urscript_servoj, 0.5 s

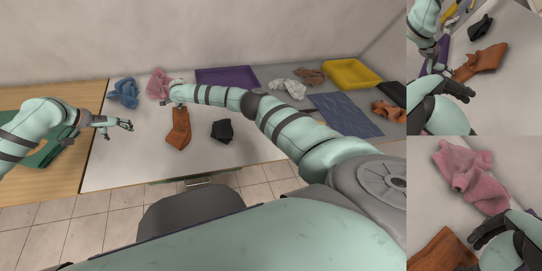R joints 70 20 -71 60 58 -74 90, 616 -38 850, -4 0 -100, 100 -9 -4, 34, tips 13 16 104, 17 63 105, 4 62 105. L joints 39 60 -35 102 113 -77 -20, 459 222 927, 0 0 -100, -26 97 0, 79, tips 13 7 104, 18 -86 105, 3 -85 105. Torso joints 285. Base. Head -15 55. Camera 105 -17 1397, 48 -15 -86, -26 -97 2
servoj([1.2303, 0.3447, -1.2414, 1.0483, 1.0077, -1.2867, 1.5787]) # right
rq_move(148) # right
set_thumb([0.013, 0.016, 0.104]) # right
set_index([0.017, 0.063, 0.105]) # right
set_middle([0.004, 0.062, 0.105]) # right
servoj([0.6746, 1.0551, -0.6035, 1.7753, 1.9805, -1.3456, -0.3415]) # left
rq_move(4) # left
set_thumb([0.013, 0.007, 0.104]) # left
set_index([0.018, -0.086, 0.105]) # left
set_middle([0.003, -0.085, 0.105]) # left
set_torso([0.285])
set_base([0.000, 0.000, 0.0000])
set_head([-0.2627, 0.9592])

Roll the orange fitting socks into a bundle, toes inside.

servoj([1.2255, 0.3334, -1.2444, 1.0238, 0.9975, -1.2663, 1.5675]) # right
set_thumb([0.012, 0.016, 0.104]) # right
set_index([0.017, 0.063, 0.106]) # right
servoj([0.6775, 1.0512, -0.6066, 1.7743, 1.9763, -1.3451, -0.3377]) # left
set_thumb([0.013, 0.006, 0.105]) # left
set_index([0.018, -0.086, 0.106]) # left
set_middle([0.003, -0.085, 0.106]) # left
